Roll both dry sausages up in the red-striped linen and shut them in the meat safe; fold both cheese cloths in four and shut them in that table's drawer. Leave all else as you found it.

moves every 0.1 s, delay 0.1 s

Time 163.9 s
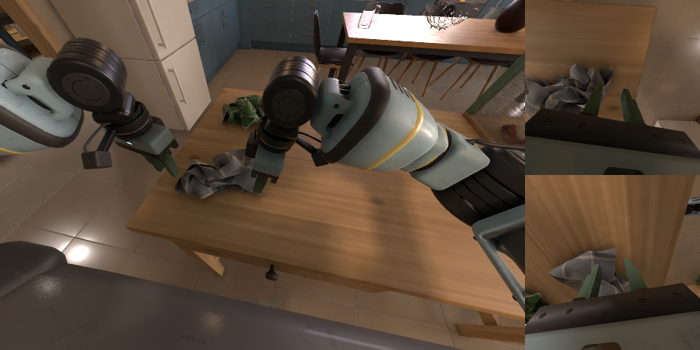C552 R497583309479598503482500402040e579550283 L443579315503600508407499538033e372541282 E510552

hold
R500501500 L500502500
R499503500 L500504499
R498506500 L500507498
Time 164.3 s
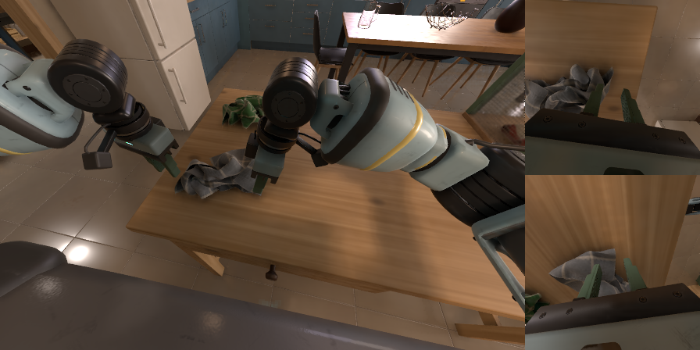C552 R497583309479598504482500402040e579551283 L444580315503600508408500538033e372541282 E510552

R498509501 L501510498500501499500
R497512501 L501514497500502499500e498501497
R497513500 L501515496500502500497
R497513500501499500500 L501514497500501500497
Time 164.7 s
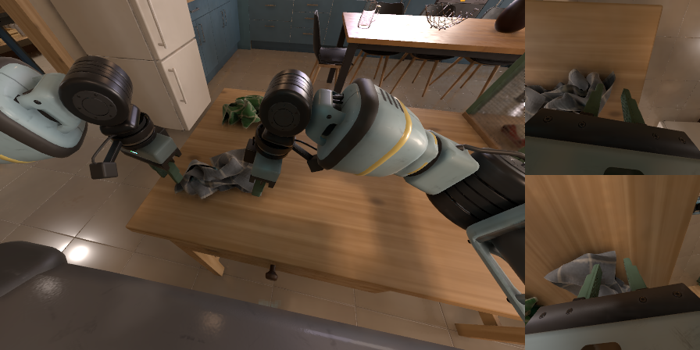C552 R496588309479598503482500402040e578553283 L444585314504600508408500540033e372542281 E510552

R498512500 L501514497500501500500
R498511500500500500500 L501513498
R499510500 L501511499
R500509500 L500510500
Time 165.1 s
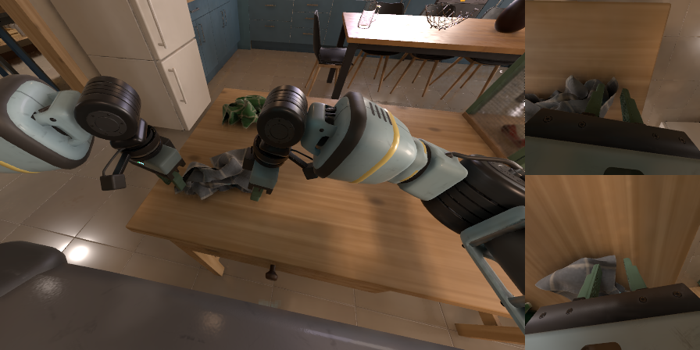C552 R495593309479598504482500402040e578555283 L444591313504600508409500541030e371544280 E510552

R500507500 L500509500
R500506500 L500507499
R500505500 L500506499
R500504500 L500504500
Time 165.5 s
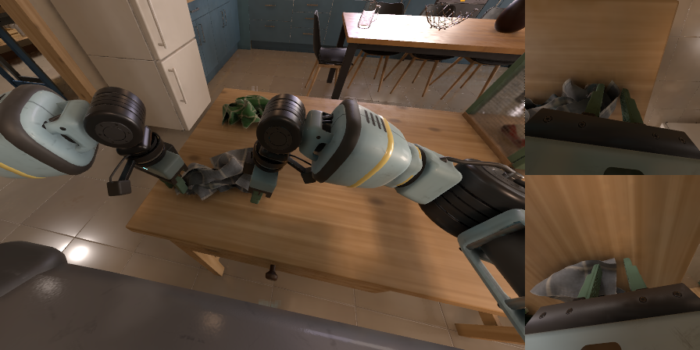C552 R495596309480598504482500402040e578557282 L444594313504600508409500541030e371546280 E510552

R500503500 L500503501
hold
hold
R500502500500500500497
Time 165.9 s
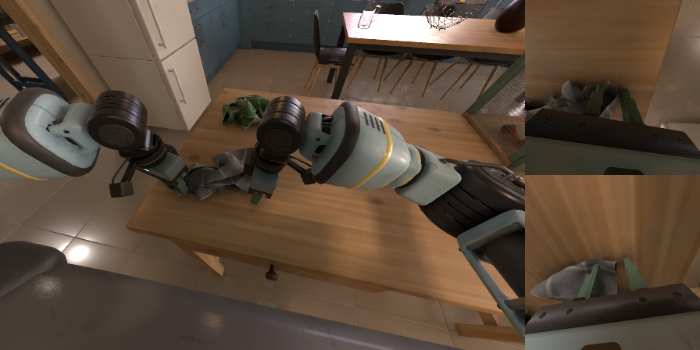C552 R495596309479598504482501402040e578558282 L444595313504600508409500541030e371546280 E510552

hold
hold
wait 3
R500501501499500500496 L500500500500500500497
R500501502499500500490 L500500500500500500492
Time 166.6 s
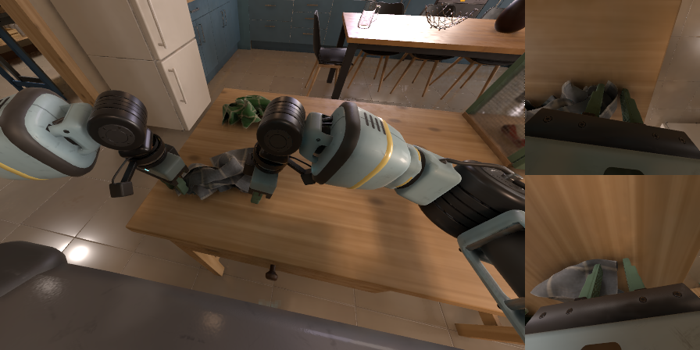C552 R495596309479598505482501402037e578558282 L444595313504600508409500541030e371546280 E510552

R501502502
R501502502500500500495 L500500500500500500496
hold
R500501502500500500494 L500500500500500500495
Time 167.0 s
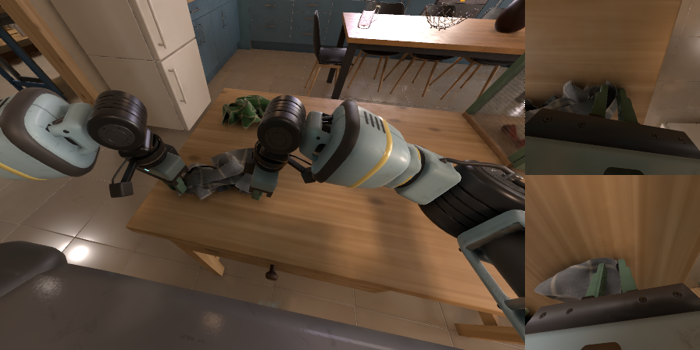C552 R495596310479598504482501402022e578558282 L444595313504600508409500541018e371546280 E510552

R500501503
R500502503499500500495 L500500500500500500497
R500502503
R500501502500500500497 L500501500500500500497
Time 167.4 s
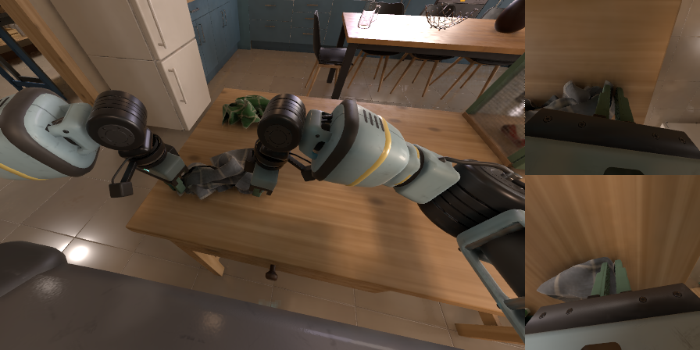C552 R496596311479598504482500402011e578558282 L444595313504600508409500541010e371546280 E510552

R501502503
R501502503500500500495 L500500500500500500495
hold
R500502502
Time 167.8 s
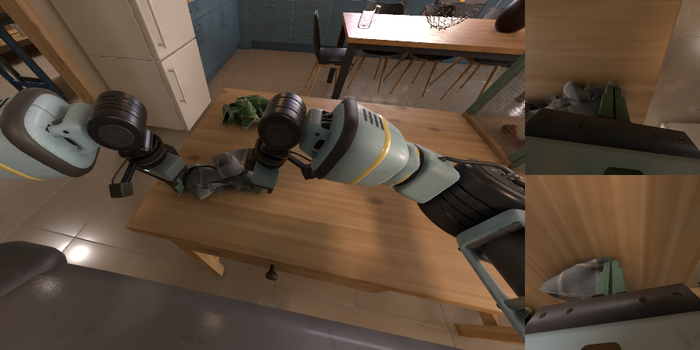C552 R496596312479598504482500402002e578557282 L444595313504600508409500541002e371546280 E510552

hold
hold
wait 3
R501498501 L501497501500502500500
R502493501 L502492502500503499500
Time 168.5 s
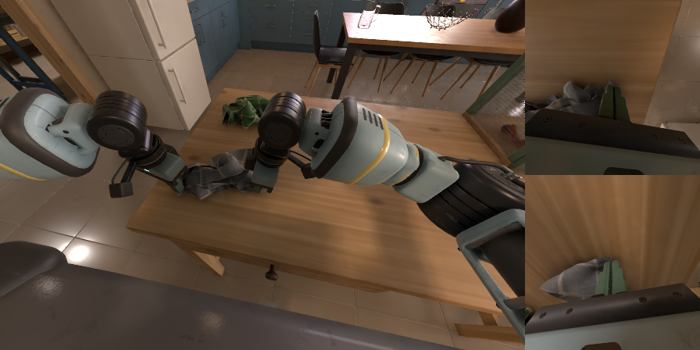C552 R496596313479598504482500402002e577557282 L444595313504600508409500541002e371546280 E510552

R503485501 L503485503501505499500
R503478500 L504479504501507499500
R504472500e502482503 L506474505501510499500
R505469500 L507470507501511499500
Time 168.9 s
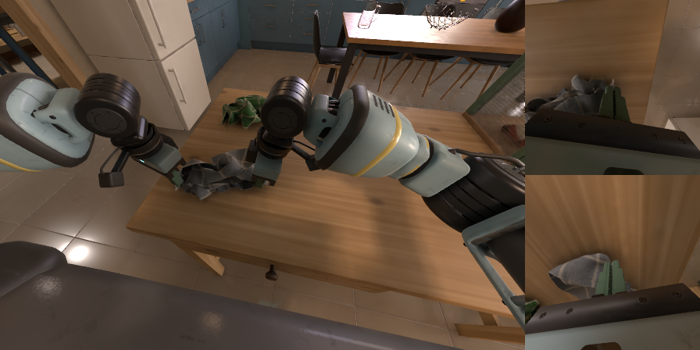C552 R497589313479598504482500402002e578555283 L446588314506599509413501549002e372545281 E510552

R507468501 L508469507502511499500
R508467502 L509468507502512499500e507487508
R511469503500500501500 L512469507502513498500e509486509
R514469504500500503500 L516470509502514496500
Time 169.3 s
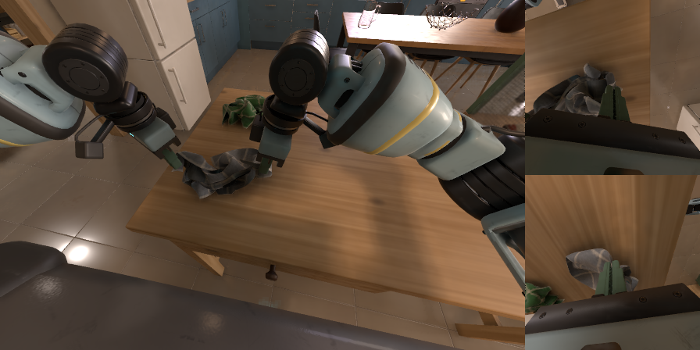C552 R500575313479598504482500402002e579546284 L450574317509599510423501564002e374540284 E510552

R517471506500500504500 L520471510502515495500
R519471507501500504500 L523471511502515495500
R521472508501500504500 L524472511502515494500
R521471508501500505500 L524472510502516494500
